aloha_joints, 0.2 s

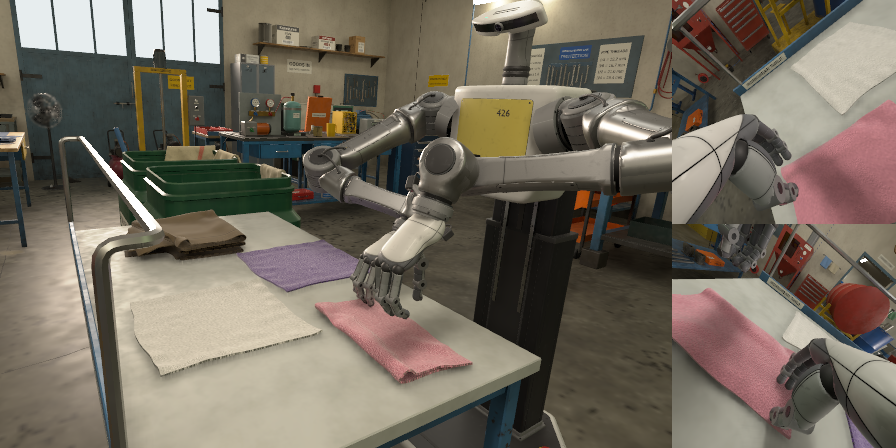R joints 64 23 -96 120 19 -99 116, 497 55 828, 9 -1 -100, 100 -2 9, 33, tips 14 26 134, 25 76 135, 7 76 135, -11 76 131. L joints 63 67 -72 122 59 -73 74, 595 243 923, -26 0 -96, -96 0 26, 33, tips 15 -26 134, 25 -75 135, 7 -76 135, -11 -76 131. Torso joints 719. Base. Camera 1075 747 1236, -53 -80 -26, -84 54 4
[1.100, 1.170, -1.264, 2.133, 1.021, -1.267, 1.289, 0.32, 0.015, -0.026, 0.134, 0.025, -0.075, 0.135, 0.007, -0.076, 0.135, -0.011, -0.076, 0.131, 1.126, 0.394, -1.677, 2.094, 0.334, -1.737, 2.032, 0.32, 0.014, 0.026, 0.134, 0.025, 0.076, 0.135, 0.007, 0.076, 0.135, -0.011, 0.076, 0.131, 0.719, 0.000, 0.000, 0.000]

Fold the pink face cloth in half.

[1.100, 1.170, -1.264, 2.133, 1.021, -1.267, 1.289, 0.32, 0.015, -0.026, 0.134, 0.025, -0.075, 0.135, 0.007, -0.076, 0.135, -0.011, -0.076, 0.131, 1.125, 0.394, -1.678, 2.093, 0.333, -1.735, 2.032, 0.32, 0.015, 0.026, 0.134, 0.025, 0.076, 0.135, 0.007, 0.076, 0.135, -0.011, 0.076, 0.131, 0.719, 0.000, 0.000, 0.000]
